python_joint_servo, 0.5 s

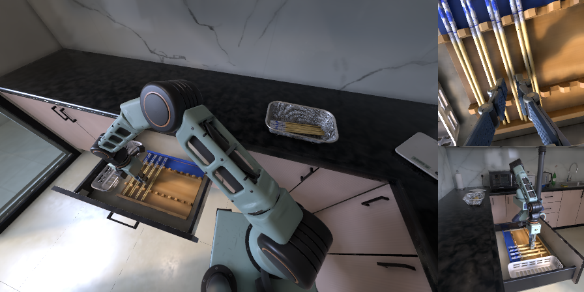R joints -53 58 29 81 -33 50 100, 219 551 676, 0 -1 -100, -14 -99 1, 18. Torso joints 222. Base. Camera -8 145 1348, 58 8 -81, 14 -99 0
arm.servo_j([-0.923, 1.017, 0.509, 1.408, -0.574, 0.872, 1.747])
arm.gripper.move(0.018)
torso.move(0.222)
base.move(0.000, 0.000, 0.000)

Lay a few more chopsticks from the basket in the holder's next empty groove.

arm.servo_j([-0.817, 0.861, 0.592, 1.517, -0.555, 0.938, 1.640])
arm.gripper.move(0.058)
torso.move(0.223)
